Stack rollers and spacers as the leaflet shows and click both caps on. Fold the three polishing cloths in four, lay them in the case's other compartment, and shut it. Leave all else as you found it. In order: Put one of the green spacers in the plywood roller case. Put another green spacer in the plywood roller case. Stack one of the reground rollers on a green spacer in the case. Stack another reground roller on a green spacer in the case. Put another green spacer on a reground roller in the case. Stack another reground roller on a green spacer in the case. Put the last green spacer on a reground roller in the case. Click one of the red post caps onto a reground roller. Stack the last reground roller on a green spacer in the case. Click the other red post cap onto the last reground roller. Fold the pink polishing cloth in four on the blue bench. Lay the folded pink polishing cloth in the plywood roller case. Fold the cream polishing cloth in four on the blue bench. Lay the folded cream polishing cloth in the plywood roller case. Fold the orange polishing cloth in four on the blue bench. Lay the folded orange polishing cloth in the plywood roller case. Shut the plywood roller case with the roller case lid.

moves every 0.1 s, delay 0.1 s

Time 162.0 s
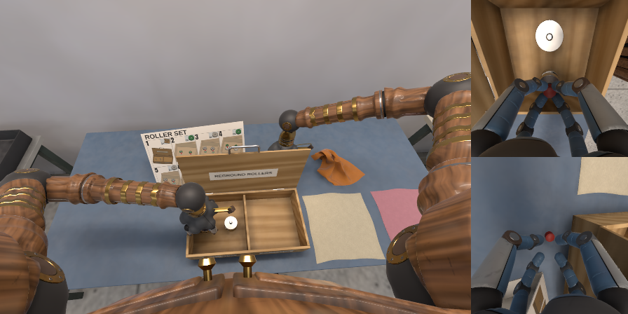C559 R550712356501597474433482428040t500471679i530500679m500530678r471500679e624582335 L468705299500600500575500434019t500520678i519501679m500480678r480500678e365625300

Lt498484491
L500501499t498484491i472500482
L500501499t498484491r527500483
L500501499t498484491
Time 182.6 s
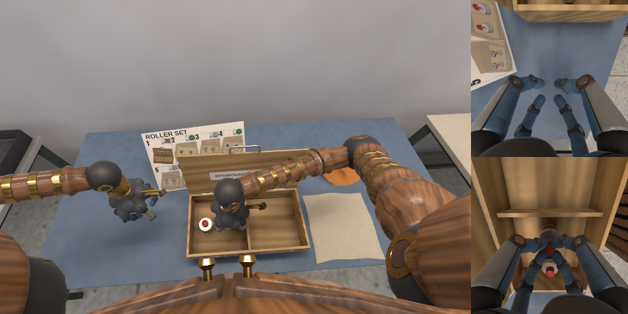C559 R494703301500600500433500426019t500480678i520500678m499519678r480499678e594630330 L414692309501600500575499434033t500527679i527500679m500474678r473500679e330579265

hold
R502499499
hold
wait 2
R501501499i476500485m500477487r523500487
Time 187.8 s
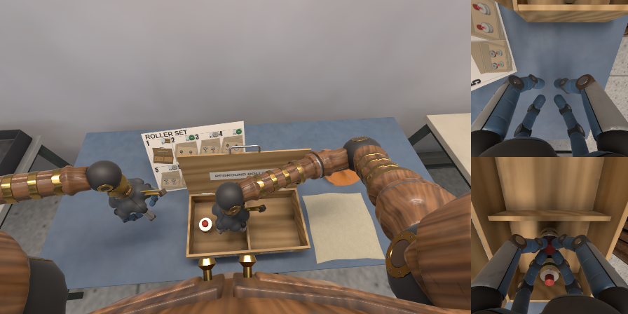C559 R495709301500600500434500425019t500481678i519500678m499520678r480500678e595631329 L414692309501600500575499434033t500527679i527500679m500474678r473500679e330579265

R501497499
hold
R501500499
hold
R501499499
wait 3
Rt500513492i482500490m500482490r518499490
Rt500505498i494500497m500494497r507500497
Rt500499500i501500500m500501500r499500500
Rt500499500i501500500m500501500r499500500
Rt500498499i501500499m500502499r498500499
Rt500498499i502500499r498500499
Rt500495500i505500500m500506500r495500500
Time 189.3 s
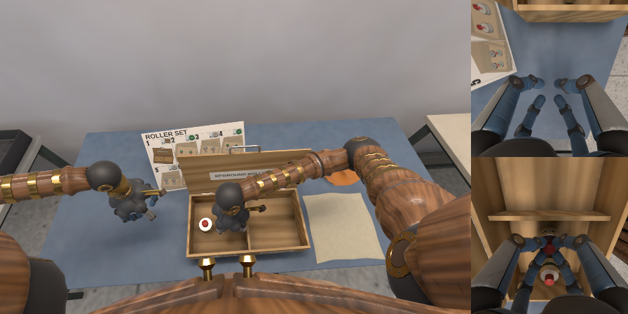C559 R495709301500600500434500425025t500478678i522500678m499522678r478500678e595631329 L414692309501600500575499434033t500527679i527500679m500474678r473500679e330579265

Ri506500501
Rt500496501i504500501
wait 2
Ri501500500r499500500
hold
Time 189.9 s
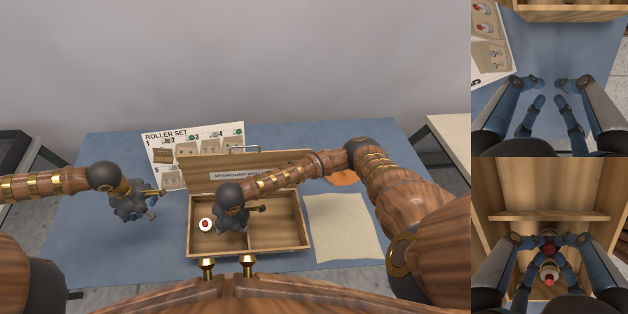C559 R495709301500600500434500425036t500472679i527500679m499528679r473500679e594631329 L414692309501600500575499434033t500527679i527500679m500474678r473500679e330579265

hold
R501493499
R501486499
R502478499
R503473500
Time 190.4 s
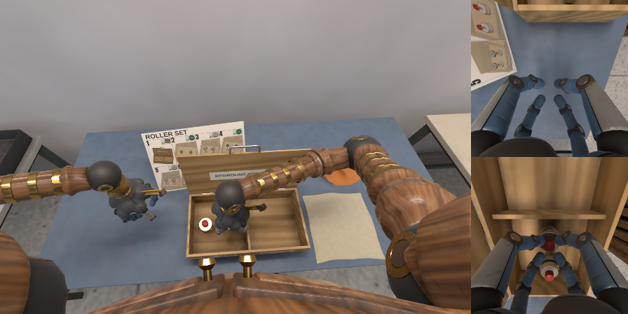C559 R495705300500600500434500425036t500472679i528500679m499528679r472500679e595631330 L414692309501600500575499434033t500527679i527500679m500474678r473500679e330579265

R510471503
R519474506t500497500i503500500m501503500r497500500
R530482508t500491500i508500500m501509500r491500500
R539491511t500488500i511500500m500512500r488500500
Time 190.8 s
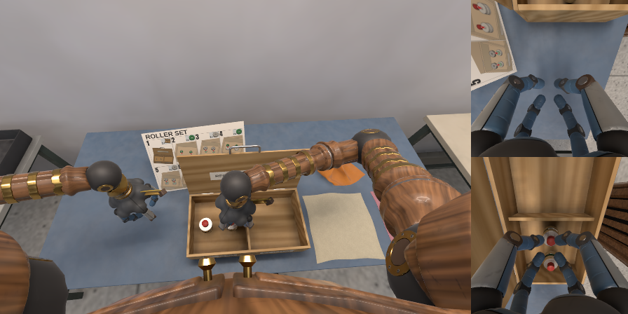C559 R501693303500600500434500425038t500471679i529500678m500529679r471500678e599626332 L414692309501600500575499434033t500527679i527500679m500474678r473500679e330579265

R543495512t500491500
R544495511500497500500
R543496508500491500500
R542497506499487499500
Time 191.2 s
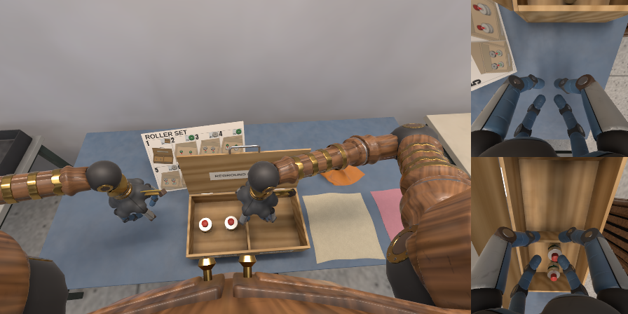C559 R519691308499600501437500423060t500460679i539500679m500540679r460500679e619614327 L414692309501600500575499434033t500527679i527500679m500474678r473500679e329579265

R536497505499487499500i501500500e534467489
R530497504500489500500
R523498502500492500500
R516499501500495500500
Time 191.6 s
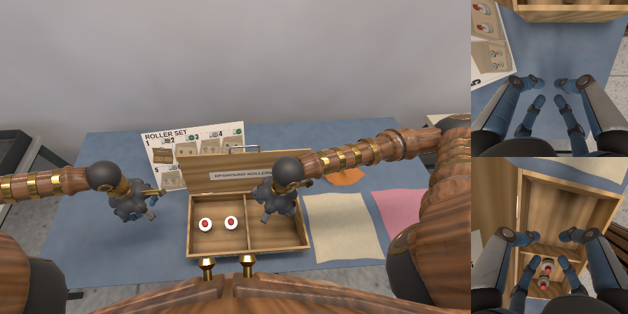C559 R534690310499600500452500412060t500460679i540500679m500540679r460500679e634600322 L414692309501600500575499434033t500527679i527500679m500474678r473500679e329578265

R508500500500497500500
hold
R501499499
hold
